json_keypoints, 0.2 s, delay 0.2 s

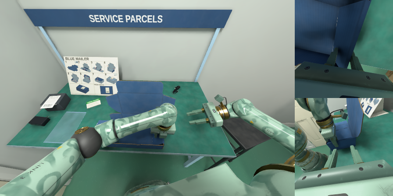R 343 -305 154, 27 86 -43, 95 -30 0, 40. L 335 -147 57, 2 3 -100, -30 -95 -3, 37. Base. Head -15 46. Camera 138 -22 586, 67 -18 -72, -26 -96 0
{"right": {"points": [310.1, -408.5, 204.9, 314.1, -295.8, 153.9, 371.7, -314.2, 153.7]}, "left": {"points": [332.5, -150.3, 177.2, 326.2, -174.2, 56.4, 343.5, -120.1, 58.2]}, "base": [0.0, 0.0, 0.000], "head": [-0.268, 0.806]}

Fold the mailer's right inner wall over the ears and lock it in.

{"right": {"points": [311.6, -409.1, 204.8, 315.2, -296.3, 154.2, 372.9, -314.5, 153.9]}, "left": {"points": [332.5, -155.4, 149.0, 350.7, -185.3, 31.3, 366.4, -135.9, 32.6]}}
